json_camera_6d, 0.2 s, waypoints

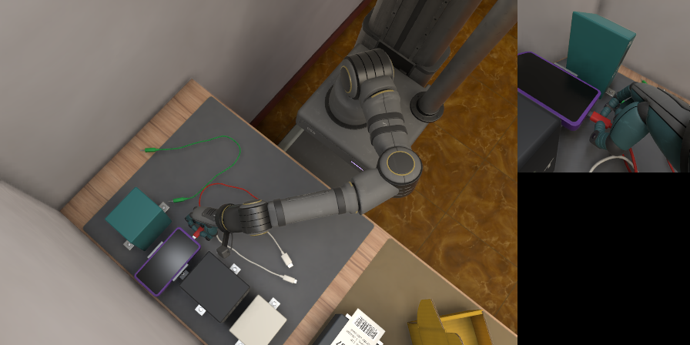R -146 144 1121, -26 57 78, -78 -60 17, 3, tips 14 27 90, 16 48 92, 5 38 52. Base. Camera 1158, 1 -30 -96
{"arm": {"position": [-0.146, 0.144, 1.121], "rotation": [-0.564, 0.563, -0.604, -0.782, -0.599, 0.173], "gripper": 0.003, "thumb": [0.014, 0.027, 0.090], "index": [0.016, 0.048, 0.092], "middle": [0.005, 0.038, 0.052]}, "base": [0.000, 0.000, 0.000]}

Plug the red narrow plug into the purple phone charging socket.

{"arm": {"position": [-0.147, 0.146, 1.121], "rotation": [-0.562, 0.563, -0.605, -0.783, -0.597, 0.172], "gripper": 0.000, "thumb": [0.017, 0.040, 0.083], "index": [0.018, 0.035, 0.083], "middle": [0.005, 0.038, 0.052]}, "base": [0.000, 0.000, 0.000]}
